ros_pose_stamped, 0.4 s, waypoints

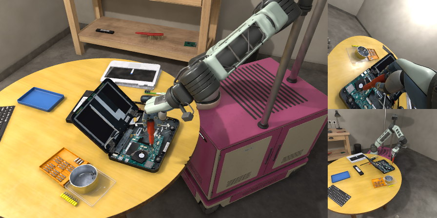R 694 312 942, 4 -12 -99, 84 -54 10, 3, tips 14 33 104, 16 62 108, 5 34 54, -8 32 49, -18 32 45. Camera 917 862 1523, -32 -68 -66, -91 42 0
pose: {position: {x: 0.6940, y: 0.3119, z: 0.9422}, orientation: {x: 0.877, y: 0.476, z: -0.011, w: 0.064}}
gripper: {position: 0.0025}
thumb: {thumb_x: 0.0139, thumb_y: 0.0329, thumb_z: 0.1040}
index: {index_x: 0.0159, index_y: 0.0621, index_z: 0.1078}
middle: {middle_x: 0.0045, middle_y: 0.0339, middle_z: 0.0543}
ring: {ring_x: -0.0081, ring_y: 0.0318, ring_z: 0.0494}
little: {little_x: -0.0176, little_y: 0.0320, little_z: 0.0454}

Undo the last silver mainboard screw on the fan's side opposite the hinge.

pose: {position: {x: 0.6940, y: 0.3119, z: 0.9442}, orientation: {x: 0.877, y: 0.476, z: -0.011, w: 0.064}}
gripper: {position: 0.0000}
thumb: {thumb_x: 0.0148, thumb_y: 0.0448, thumb_z: 0.0995}
index: {index_x: 0.0159, index_y: 0.0497, index_z: 0.1058}
middle: {middle_x: 0.0045, middle_y: 0.0332, middle_z: 0.0543}
ring: {ring_x: -0.0083, ring_y: 0.0317, ring_z: 0.0497}
little: {little_x: -0.0179, little_y: 0.0320, little_z: 0.0463}
